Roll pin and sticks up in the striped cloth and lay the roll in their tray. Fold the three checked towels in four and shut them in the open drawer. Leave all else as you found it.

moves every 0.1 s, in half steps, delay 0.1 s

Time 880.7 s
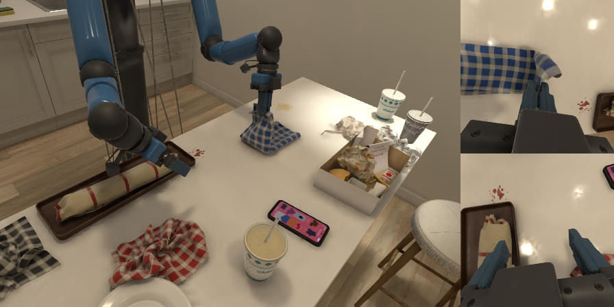C538 R472632401547578541573491432094e413599449 L539627466503594467423481439007e491604543

L538510532493504514500
L538512532493504514500
L538516532493504514500
L536518530493504514500
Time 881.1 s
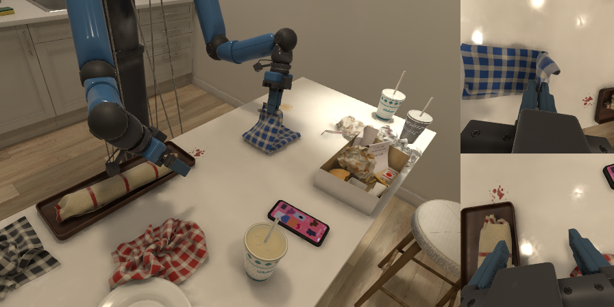C538 R473632401547578541573491432094e413599449 L548630473492592462424469443007e497603546

L534518530491504515500
L532520530493504514500
L532524528495504514500
L531528526495502514500
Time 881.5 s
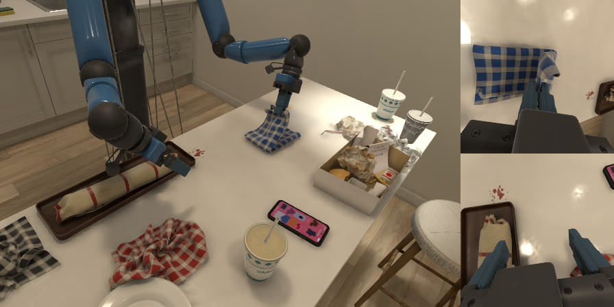C538 R472632401547578541573491432094e413599449 L555635480480588457426458448007e502602549

L529534524495502514500
L527538525497502514500
L525538523497502516500
L521536519497502514500
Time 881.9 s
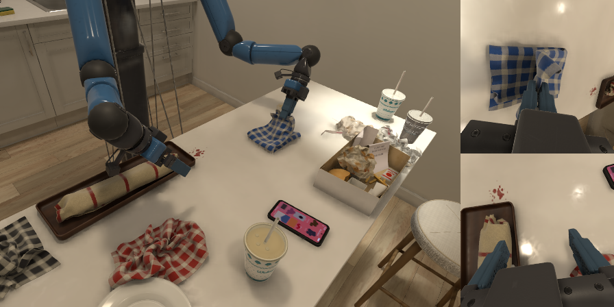C538 R473632401547578541573491432094e413599449 L561643485469583454431447450007e509599550

L517534517499502512500
L515532515499502510500
L515532511498500508500
L513532509500500508500
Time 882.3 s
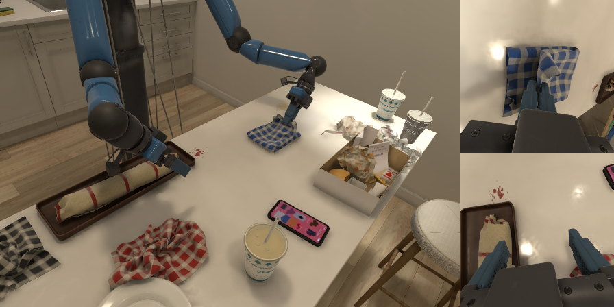C538 R473632401547578541573491432094e413599449 L565651488461580453435441452007e516595550

L506524508500500506500
L504516506500500504500
hold
hold
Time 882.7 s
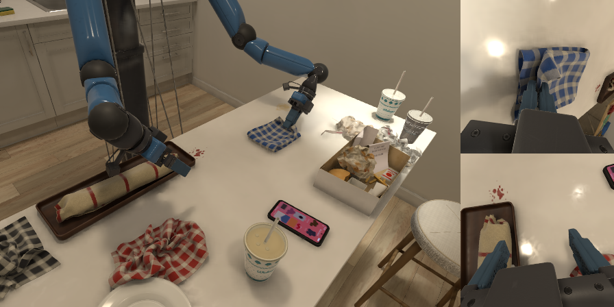C538 R473632401547578541573491432094e413599449 L566655489458578454438438452007e519592549

hold
L506500504
L512502505500500500513
hold
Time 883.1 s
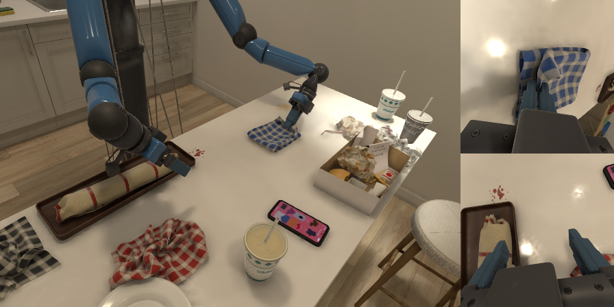C538 R472632401547578541573491432094e413599449 L567655490458578454438438452007e521591549

hold
hold
hold
hold
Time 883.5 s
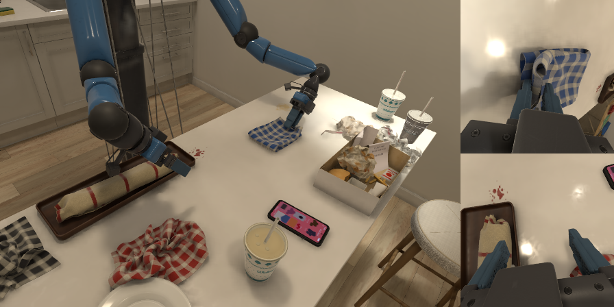C538 R472632401547578541573491432094e413599449 L567655490458578454438438452020e521591549

hold
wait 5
L508498508
L517496515
L527486523502500496500
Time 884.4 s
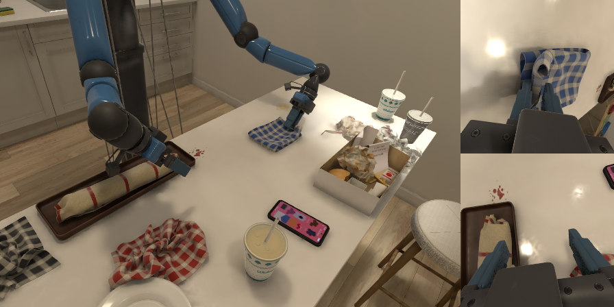C538 R472632401547578541573491432094e413599449 L569655491458578454438438452020e522590549

L534476530504500492526
L529466526505504486500
L519462517507508482500
L508466504507514478500
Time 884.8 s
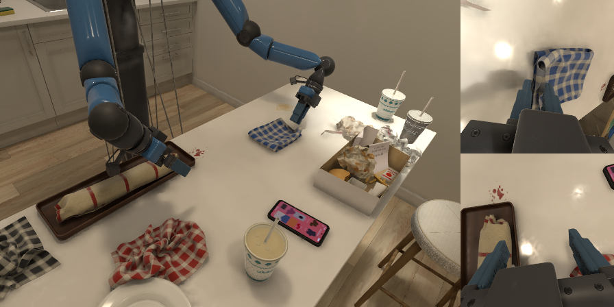C538 R473632401547578541573491432094e413599449 L575649496464583457432445452021e522591551

L502472494505520476500
L497478486505522476500
L497480484505522476500
L497482482503524476500
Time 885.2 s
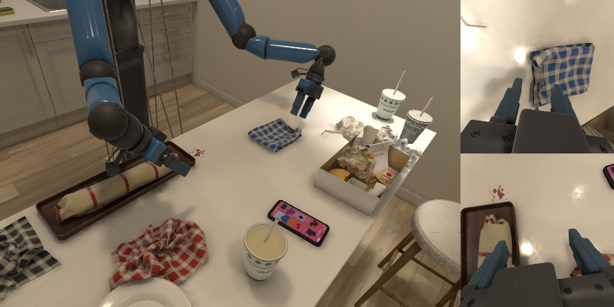C538 R472632401547578541573491432094e413599449 L575643495474590465417461461046e518593549

L495484480503524476500
L493486480503522476500
L493488480503522476500
L493492482505526480500
